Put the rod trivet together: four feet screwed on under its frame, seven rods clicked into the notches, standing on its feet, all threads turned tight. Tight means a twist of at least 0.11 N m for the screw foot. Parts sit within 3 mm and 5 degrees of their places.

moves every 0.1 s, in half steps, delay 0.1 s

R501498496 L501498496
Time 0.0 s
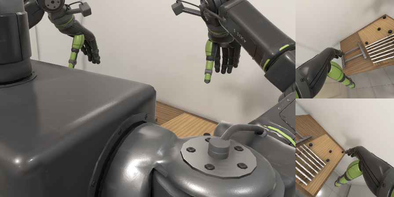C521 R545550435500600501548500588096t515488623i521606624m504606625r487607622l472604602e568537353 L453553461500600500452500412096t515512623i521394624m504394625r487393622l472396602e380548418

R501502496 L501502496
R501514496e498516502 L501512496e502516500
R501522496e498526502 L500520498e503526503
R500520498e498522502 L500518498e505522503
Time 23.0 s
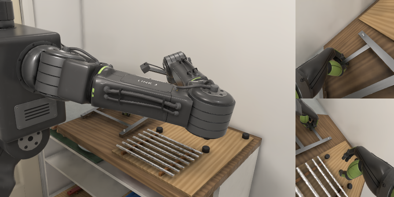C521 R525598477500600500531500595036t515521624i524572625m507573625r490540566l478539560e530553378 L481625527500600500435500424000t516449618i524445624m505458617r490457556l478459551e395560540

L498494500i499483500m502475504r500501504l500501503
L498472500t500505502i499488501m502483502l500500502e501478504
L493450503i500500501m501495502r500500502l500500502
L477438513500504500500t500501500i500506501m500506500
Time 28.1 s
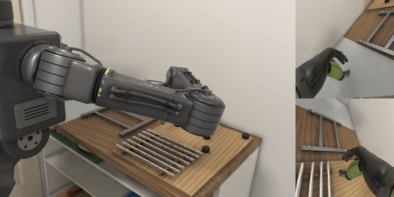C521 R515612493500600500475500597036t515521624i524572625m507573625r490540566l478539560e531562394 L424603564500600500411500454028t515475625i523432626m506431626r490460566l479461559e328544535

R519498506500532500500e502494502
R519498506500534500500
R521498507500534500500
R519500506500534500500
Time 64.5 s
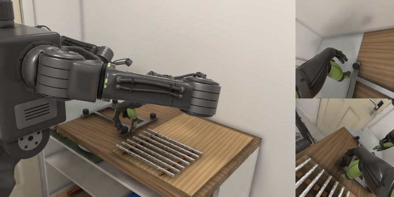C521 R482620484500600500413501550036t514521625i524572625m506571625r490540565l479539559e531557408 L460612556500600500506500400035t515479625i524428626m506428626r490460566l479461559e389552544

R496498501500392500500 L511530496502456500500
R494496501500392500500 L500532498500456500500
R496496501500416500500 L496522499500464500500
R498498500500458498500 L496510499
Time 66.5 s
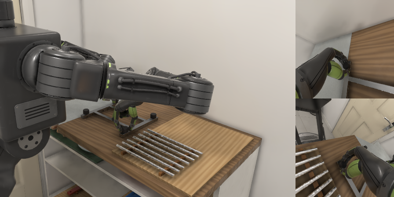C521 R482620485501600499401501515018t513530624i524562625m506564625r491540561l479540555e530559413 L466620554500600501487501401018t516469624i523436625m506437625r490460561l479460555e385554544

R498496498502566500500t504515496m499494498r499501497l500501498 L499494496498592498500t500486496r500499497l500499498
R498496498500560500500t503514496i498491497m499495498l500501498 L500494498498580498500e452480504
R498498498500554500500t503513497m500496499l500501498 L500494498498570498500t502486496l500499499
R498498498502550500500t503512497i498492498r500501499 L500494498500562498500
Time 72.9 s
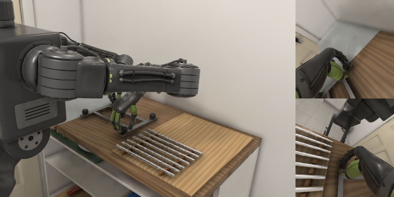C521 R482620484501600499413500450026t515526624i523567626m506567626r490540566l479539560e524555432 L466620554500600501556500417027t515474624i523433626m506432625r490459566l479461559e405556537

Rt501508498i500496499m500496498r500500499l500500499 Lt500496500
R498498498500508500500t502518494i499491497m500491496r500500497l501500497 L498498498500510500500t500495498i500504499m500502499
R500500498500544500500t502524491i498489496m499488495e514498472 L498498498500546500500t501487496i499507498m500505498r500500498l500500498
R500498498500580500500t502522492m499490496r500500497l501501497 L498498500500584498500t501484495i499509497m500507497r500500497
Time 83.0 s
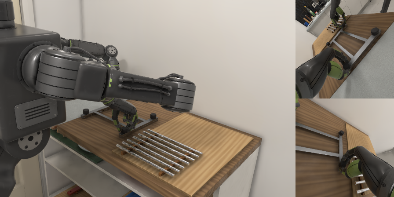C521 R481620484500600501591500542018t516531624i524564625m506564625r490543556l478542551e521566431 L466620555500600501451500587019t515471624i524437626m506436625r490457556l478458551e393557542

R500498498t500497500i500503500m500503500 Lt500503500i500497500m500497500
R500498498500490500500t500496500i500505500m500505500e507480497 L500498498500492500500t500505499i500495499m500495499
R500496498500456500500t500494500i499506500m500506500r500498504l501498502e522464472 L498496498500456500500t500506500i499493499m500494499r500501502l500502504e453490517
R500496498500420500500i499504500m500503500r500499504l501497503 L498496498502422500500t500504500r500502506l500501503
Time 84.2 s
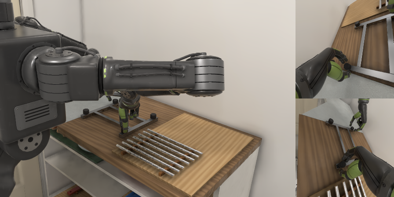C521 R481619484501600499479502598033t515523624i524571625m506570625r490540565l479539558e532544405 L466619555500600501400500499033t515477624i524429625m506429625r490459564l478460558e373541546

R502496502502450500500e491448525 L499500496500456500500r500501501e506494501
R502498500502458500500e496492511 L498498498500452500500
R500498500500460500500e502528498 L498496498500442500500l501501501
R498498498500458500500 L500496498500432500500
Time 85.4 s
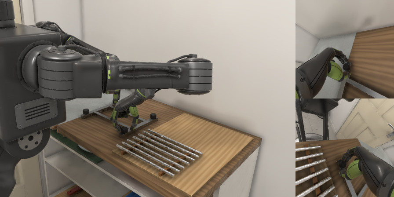C521 R482620484500600499400500493033t515523624i524571625m506570625r490540566l479539559e528548422 L467619555501600501513501401033t515477624i524429625m506429625r490460566l479461560e397547541

R498500500500442498500 L499500496500440502500
R498500500500478498500 L497502495500478502500
L497498497500496500500
R498498498
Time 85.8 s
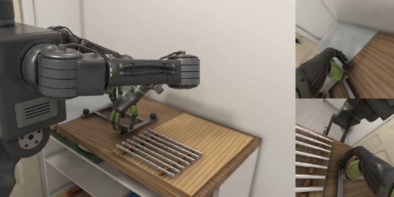C521 R482620484500600500413500450033t515523624i524571625m506570625r490540566l479539559e524549433 L467620554500600501556501417033t515477624i524429625m506429625r490460566l479461560e408550536

Rt500504500i500496500m500496500 Lt500496500i500505500m500505500
L498498500
R498498500500502500500t500504500i500496500m500496500 L496498499t500496500i500506500m500505500
Rt500503500i500496500m500496500 Lt500496500i500505500m500504500
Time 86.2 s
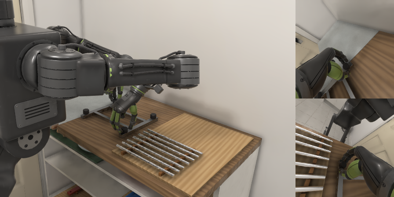C521 R482620484501600500414500450027t515525624i524568625m506567625r490540566l479539559e524549433 L467620554500600501556501417027t515475624i524433626m506433625r490460566l479461560e407550537

Rt500503500i500496500m500496500
R498498500t500503500i500496500 L498498500500502500500t500496500m500501500
R498498500500508500500t500499500i499500500m501500500 L498498500500510500500t501489497i499506498m500506498r500500499l500500499
R500498498500546500500t501513496i499494498m500494497r500500498l500500499e517498469 L498498500500546500500t502478492i498512496m499511495r500500497l500500497e468480516
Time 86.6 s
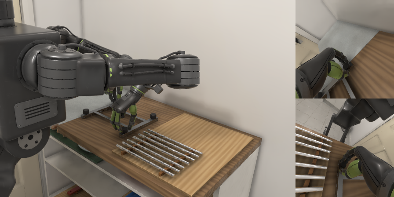C521 R481620484500600500413500450022t515528624i524565625m506564625r490540566l479539559e524549433 L467620554500600501556501417021t515472624i524436626m506435626r490460566l479461560e407550537

R500500498500584500500t503525491i498488496m500488495r500500497l501500497 L498498500500586500500t502476491i498513495m499512494l501500497
R500498498500600500500t504530489i498485495m499486494r500500497e534488419 L497496497500606500500t501479493i499511497m500510496r500500497
R499498496500600500500t504527489i498486495m499486494r500500497l501501497 L497496497500610498500r500500497l501499497e414476531
R499498496500590500500t504527490r500500497 L497496497498610498500t500481494
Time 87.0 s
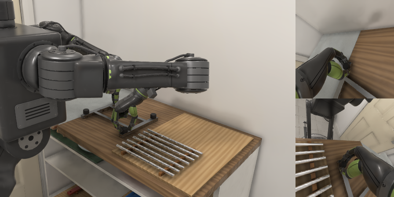C521 R482620484500600499400500499018t514531623i524563625m506564625r490540563l479539557e529548422 L467620555499600501506501400018t516470624i524438625m506437625r490460563l479461557e396545542

R498498498502580500500t504524491i498487496m500487495r500500497l500500498 L497496497498608500500t500484495i498510497m499508497r500500497l500500498e419480515
R500498498502570500500t504521492i498488496m500488495r500500497l500500498 L498496498500600498500t500487496i498508497m499507497r500500497l500500498
R500496498502558500500t503520493i498490497m500490496l500500498 L498496498500590498500t499489497i498507498m499506498l500500498e448480505
R498496498500548500500t503517494m500491496r500501497l500501498 L498496500500578498500t499490497i499506498r499499498l500499498
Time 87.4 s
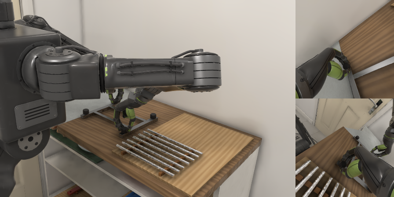C521 R482620484500600499418500557018t515531624i524563625m506563625r490540560l479540554e532542410 L466620554499600501433500426018t516470624i524438625m506437625r491460559l479460554e379541546

R498498498500542500500t502516495i498491497m500491497l500501498e498476498 L498496500498566498500m500505498
R498498498500536500500t502515496i498492498m500492497e503496488 L498496502498554498500t500490497l500499499
R498498498500534500500t502515496r499501499l500501499 L500496502500546498500r500499499l500499499e494504501
R497498497500536500500l500501499 L500496502502538498500t500488497i498507498m500506498
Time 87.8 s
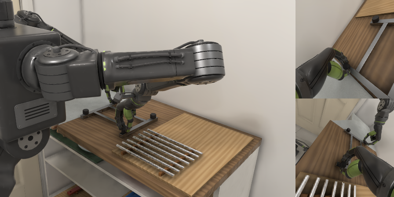C521 R482620484500600500440500580018t515530624i524564625m506564625r490541557l478541552e532537408 L466620555500600501405500468019t516471624i524438625m506437625r490459557l479459552e375536546

R497498497500538500500t502514496r500501499 L500496502500534500500t499486497r500499499l500499499
R497498497500546500500t502513496i499493498m500492497r500501499 L500496502500532500500t499486496i499508498m500506498r500499499
R499498496500554500500m500493497 L500496502500534500500r500498499
R499498496500562500500t502512496 L498496500500540500500t499488497i499507498
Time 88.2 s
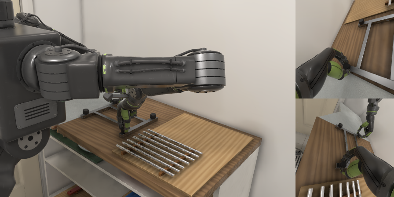C521 R481620484500600500465500594019t515530624i524564625m506564625r490542556l478542551e532543405 L466620555500600502400500494019t516471624i524437626m506437625r490458556l478458551e373540546

R498498498500568500500 L498496500500544498500t498490497m500505498
R498498498500578500500m499491497 L498496502498552500500t498492498i498506498m500504498
R498498498498586500500t502514496i499491497e486542556 L498496502498558500500t498493498i499505498
R498498498498592500500t502515495m499490496 L500496500500566500500
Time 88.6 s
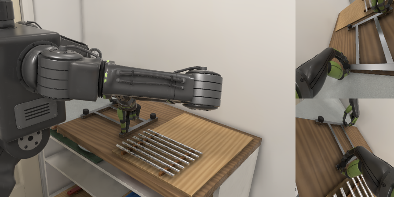C521 R481620484499600501515500599019t515531624i524564625m506564625r490543556l478542551e532554406 L466620555500600502404499527019t516471624i524437626m506437625r490457556l478458551e373549546

R498498498498596498500i498490497m500491496e468538591 L500496500500576500500i499506498e566526489
R498498498498600498500e458534599 L500496500500584500500t498490497i499508498m500506498
R499498496498598498500e456530591 L500496500498582500500t499488497i498509498m500507498
R497498495500562498500t502516495 L498496498498552500500t499487496m500508497
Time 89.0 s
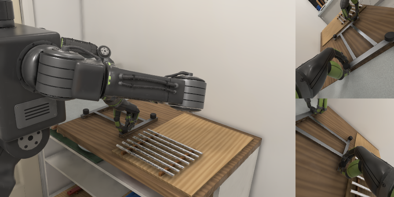C521 R481620484499600501576500565018t516531624i524564625m506563625r490543556l478542551e525562424 L466620555500600502432499573019t516470624i524437625m506436625r490457556l478458551e386554544

Rt501516495 Lt499488496
R499496494498504500500t501514496i498492497m500493497 L497496495500504502500t499490497m500506497
Rt501515495i498491497m500492497 Lt499491498i499508498m500506498
Rt501516495i498490497 Li499507498
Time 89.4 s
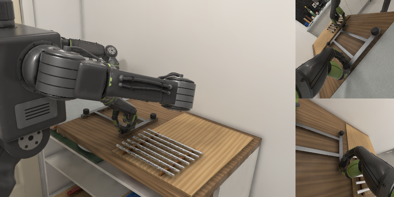C521 R481620484500600501591499541018t516530624i524564625m506563625r490543556l478542551e521565431 L466620555501600501451500587019t515470624i524437626m506436625r490457556l478458551e393556542

Rt501517495 L498496500
Rt500513497i499492498m500493498e502490502 Lt500494498i499505498m500505498
Rt500504499i500497499m500498499 L500496500t500498499i500502499m500502499
R500498498500498500500t500499500i500501500m500501500e503482503 L500496500502498502500t500501500i500499500m500499500
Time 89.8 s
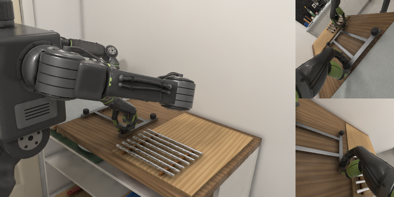C521 R481620484500600500591500541018t516530624i524564625m506563625r490543556l478542551e521564432 L467620555501600501451500587019t515470624i524437626m507436626r490457556l478458551e394556542

Rt500497500i500503500m500503500e505478503 L500496498t500503500i500497500m500497500
R500496498500490500500t500495500i499505500m500505500 L500496498500490500500t500505500i499496500m500495500
R500496498500456500500e523468470 L500496498500456500500t500507500i499493499m500494499r500502504l500502504
R500496498500420500500m500503500r500499502l500499501 L498496498500420500500t500504500m500496499l500501503
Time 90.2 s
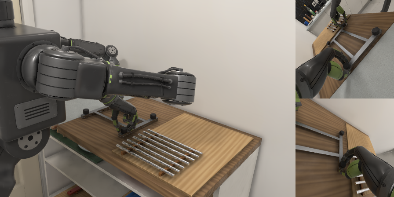C521 R481620484500600500590500544025t516527624i524567625m506567625r490543556l478542551e522561432 L467620555500600501449499586026t515473624i524433626m507432626r490457556l478458551e393556542

R499494496500402500500t499498500i500501500m500502500r500499504l500498504 L497492495500410500500i500498500m500499500r500502507l501502506e412474520
R499494496500398502500i500501500l500499503 L497492493500414500500r500501504l501501503e430464512
R501494496502400502500m500501500r500499506l501499505 L499494494500424500500r500500504l500500503e456462507
R504494499502402500500 L501494496500432498500r500500502l500500502
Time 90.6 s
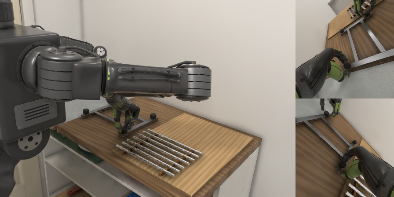C521 R481620484500600499544501590032t515524624i523570625m506570625r490541559l478540554e530551417 L466620555499600502409498541034t515477624i523429626m507429625r490459562l479461556e376550546

R502498498500410500500r500499505l500500503e508474463 L498500498500442500500r500500502l500501502e491452502
R500496500502418502500r500500502l500500502e502446480 L498496498498450498500r500500502l501501502e502470502
R498496500501428504500r500500502 L499496496498456498500e509460498
R502494502502440502500e491436521 L498496498500460500500r500500501e513466499
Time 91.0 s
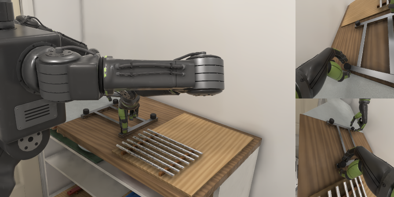C521 R481620483501600498479502598032t515523624i523571625m506571625r490540565l478540558e532541406 L467619555500600502400500498033t515477624i523429626m507429625r490459565l479461559e373542546

R502498500502452500500l501500501e492470517 L498498498500460502500
R500498500502458500500e499498506 L498498498500454502500
R500496500502460500500e502518500 L500494498500444500500e506514501
R500500498500460500500 L500498498500434500500
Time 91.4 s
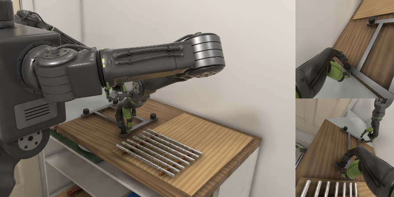C521 R481619484500600499443501582032t515523624i523571625m506571625r490540566l479539559e531533409 L466619555499600501405500467033t515477624i523429626m507429625r490459566l479461559e375536546

R498500498500454500500 L500500498502418500500
R498498498500442500500 L502498498502404500500e554520495
R498500498500426500500 L502498498500398500500
R498500500500414500500 L502500498500396500500e585514483
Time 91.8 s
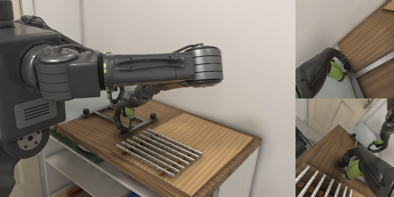C521 R482619484500600499418501557032t515523624i523571625m506571625r490540566l479540559e532541410 L467619555500600501440501420033t515477624i523429626m507429625r490459566l479461559e380542546

R498500500500406500500 L500502500502396500500
R498500502500402500500e475518577 L500500500502396502500
R496502501500400500500 L498502498500394502500e591518464
R498500500500406498500 L497502495500402502500
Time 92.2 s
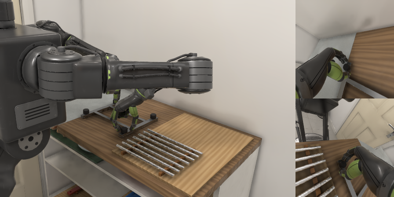C521 R482619484500600500400500502032t515523624i523571625m506571625r490540566l479540559e528548423 L468619555501600501503501400033t515477624i523429626m507429625r490459566l479461559e398546541

R498500500500440498500 L499500496500440502500
R498500498 L497502495498478502500
hold
hold
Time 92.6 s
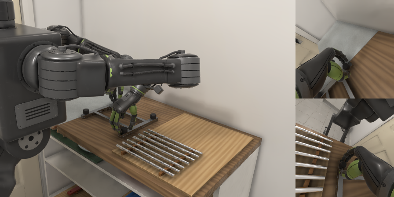C521 R481620484500600500413500450032t515523624i523571625m506571625r490540566l479540559e524549433 L467620554500600501556501417033t515477624i523429626m507429625r490459566l479461559e408549536

Rt500504500i500495500m500495500 L498498500t500496501i500506500m500505500
R498500502 L498498502
Rt500504500i500495500m500495500 Lt500496500i500506500m500506500
R498498500t500504500i500496500m500496500 Lt500494500i500504500m500505500
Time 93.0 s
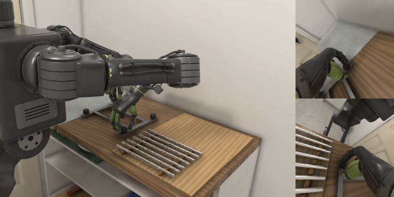C521 R481620484501600500413500450026t515526624i523567625m506567625r490540566l479540559e524549433 L467620554500600501556500417027t515475625i524434626m507433626r490459566l479461559e408549537

R498498498500502500500 L497498497500502500500t500491498i500505499m499504499r500500499
R500498498500510500500t500499500i500499500m500499500 L498498498500510500500t501482494i499509497m499508496r500500497l500500498
R500498498500544500500t501512497i499494498m500494497r500500498l500500499e517498467 L498498498500546500500t502476492i498512496m499511495e470484514
R500498498500582500500t502523492i498488496m499489495r500500497l500500497 L498496500500586498500t501481494i498509497m500509496r500500497l501500497
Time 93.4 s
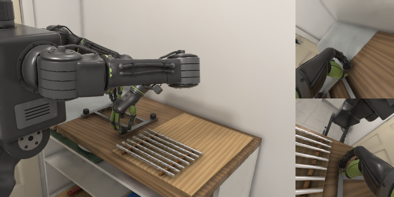C521 R481620484500600500412500453022t515528624i524565626m506565626r490540566l479540559e524549433 L467620554500600500553500415019t516470624i524437625m506436625r490459565l479461559e407549537

R500498498500600500500t503526490i498487495m499487494e531490423 L496496499500606498500i499510497m500509496r500500497e423470535
R498498498500602500500t503524492i498487496m500487495r500500497l501500498 L497496497500610500500t500483495i499509497m500509497l501499497
R498496498502592500500t503522492m500487495r500500497l501501498e512492455 L497496497500610500500t500484495m500508497r500500497e413478522
R498496498502582500500t503521492i499488496l500500498e515470448 L496496499500608498500t500486496i498508498l500500498
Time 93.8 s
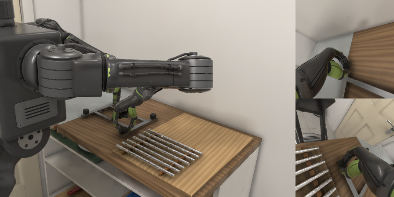C521 R481620484501600499402501518018t514531624i523563625m506564625r490540563l479540556e530546418 L467620554499600501485501401018t516470624i524438625m506436625r490459561l480461555e392543543

R501496496502570500500t503519494i499490497m499489496r500500497l500500498 L496496499500600498500t500487496i499507498m500507497r499500497l500500498
R498498498502558500500t503517494i499491497m500490496l500500498 L498496500498590498500t499488497m500506498
R497498497502548500500t503515496i498492498m500491497r500501497l500501498 L498496500498578498500t499488497i499506498r500499498l500499498e469478502
R497496497500540500500t502513496i498493498m500492497l500501498e499480494 L498496502500566498500t499489497
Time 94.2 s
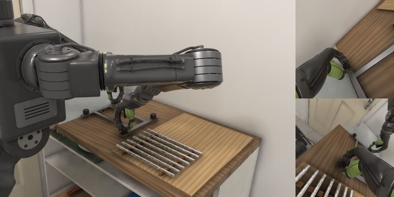C521 R481620484500600499424501565018t515530624i524563625m506563625r490540560l479540554e532540410 L466620554499600501422500438018t516470624i524438625m507436625r490460558l479460553e377540546

R498496498500534500500i498494498m500493497r500501498l500501498 L498496502500554498500t499490497m500505498r500499499l500499499e490494500
R499498496500532500500t502512496 L500496502500544498500i499505498r499499499l500499499
R498498498500534500500t502511497i499494498r499501499l500501499 L500496502500538498500t499491497
R497498497498538500500 L500496502500534498500t499490497r500499499
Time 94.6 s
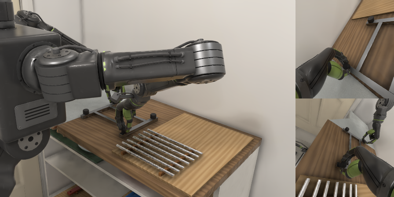C521 R481620484500600500442500581019t515530624i524563625m506564625r490541557l478541552e532536408 L466620554499600501404500472019t516471624i524437625m507436625r490459557l479459551e374537546

R499498496500544500500t503514496i499492498m500491497r500501499 L499496504500532500500t499487497i499507499m499506498r500499499l500499500
R499498496500552500500t503515496r500501499 L500494502500534500500t499484496i499508498m499507497
R499498496500562500500 L500494502500540498500t499484495i498509497m499508497
R498498498500570500500t502514496 L500496502500544498500t499486496m500507497
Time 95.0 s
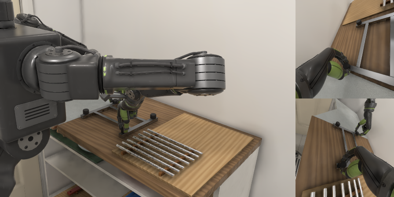C521 R481620484500600500474500597019t515530624i524563625m507564626r490542556l478542551e533544404 L466620555500600502400500501018t516470624i524437626m506436625r490457556l478458551e373541546

R500498498500580500500t502512496 L499496504500550500500t498489497i499507498m500506498
R498498498498586498500t502511497i498492498m499491497e486544556 L500496502500558500500t498490497
R498498498498592498500t502510498m499492497 L500496502498568500500
R498498498498598500500i498493498e468538591 L500496502498576500500t498491497m500506498
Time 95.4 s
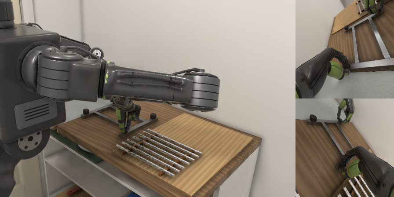C521 R481620484499600501530500595019t516530624i524564626m507564626r490543556l478542551e531555410 L466620555500600502407499537019t516470624i524437626m506436625r490457556l478458551e375550546

R499498496498604500500t501509497m500494497e461534598 L500496502498582500500t497492498i498507498
R499498496498598498500i499494498m500495498e456528593 L500496500500582500500
R499498496498562498500t499507498i499495498 L500496498500552500500
Rt499509498i499494498 L498496498500520500500t498492498
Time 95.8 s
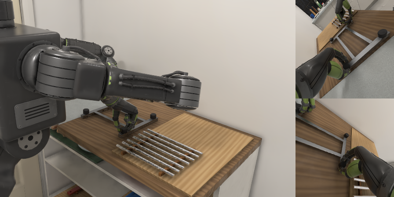C521 R481620484499600501586500551019t517529624i524564626m506563625r490543556l478542551e523563429 L467620555500600501444499583019t515470624i524436626m506436626r490457556l478458551e391555543

R499496494t499513497i499493498m500494498 Li499506498m500506498
R499496496500500500500t499515496i499492498m500493497
R499498496t499514496
Rt499512496
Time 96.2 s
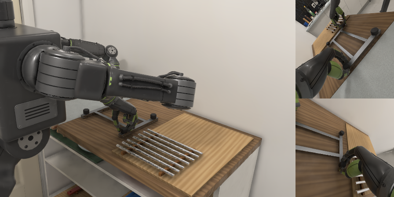C521 R481620484500600501591500542019t517530624i524564625m506564625r490543556l478542551e522564431 L467620555501600501451499587019t515470624i524437625m506435626r490457556l478458551e394556542

Rt499509497i499494498m500495498 Lt500494498i499504499m500504498
Rt500503499i499498499m500498499e501486504 L500496500t500498500i500501500m500501500
Rt500499500i500501500m500501500 L502496500t500501500i500499500m500499500
R500496498498498500500t500497500i500503500m500503500e503478507 L502496500500498500500t500503500i500497500m500497500
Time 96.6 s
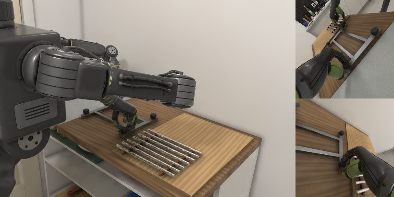C521 R481620484500600501591499541020t516529624i524564625m507564625r490543556l478542551e522563432 L467620555500600501451499587020t515470624i524436626m506435626r490457556l478458551e394556542

R500498498498490500500t500495500i500505500m500505500e506474501 L502496500500490500500t499505500i500496500m500495500
R500496498500456500500t499494500i499507500m500506500r500500503l500498504 L500496498500456500500t500506500i500494499m500495499r500502504l501502503
R500496498500420502500t499496500i499504500r500499504l500499503 L498496498500420500500r500501504l500501503e413484522
R499494496500402500500r500498507l501498505 L497494495500408500500i500498500m500499500r500502507l501502505
